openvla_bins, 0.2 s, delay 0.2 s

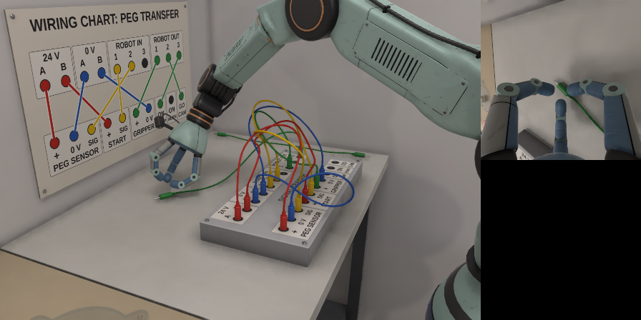R -168 52 995, -47 88 -1, 67 37 65, 22, tips 0 -19 133, 17 10 132, -16 9 133. Base. Camera 436, -1 -93 -36

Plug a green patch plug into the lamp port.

128 129 128 128 128 128 40 128 128 128 128 128 128 128 128 128 128 128 128
